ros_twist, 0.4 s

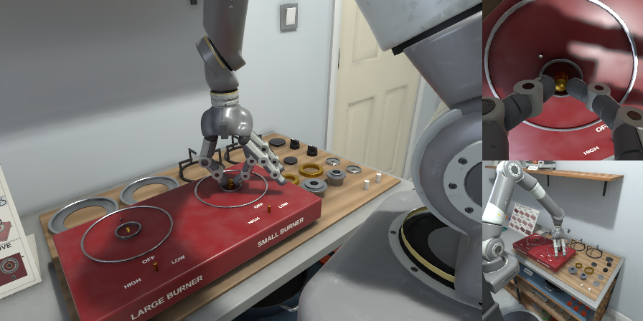R 531 -127 930, 0 0 -100, -76 -65 0, 10, tips 0 -20 176, 30 115 165, 0 14 178, -30 115 165. Base. Camera 47 322 1289, 64 -64 -43, -73 -68 -6

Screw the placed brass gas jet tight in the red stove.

twist: {linear: {x: 0.000, y: 0.001, z: -0.006}, angular: {x: -0.01, y: 0.00, z: -0.26}}
gripper: {position: 0.000}
thumb: {thumb_x: 0.000, thumb_y: -0.007, thumb_z: 0.005}
index: {index_x: 0.000, index_y: -0.018, index_z: 0.012}
middle: {middle_x: 0.000, middle_y: 0.010, middle_z: 0.004}
ring: {ring_x: 0.000, ring_y: -0.017, ring_z: 0.011}
cmd_vel: {linear: {x: 0.000, y: 0.000}, angular: {z: 0.000}}
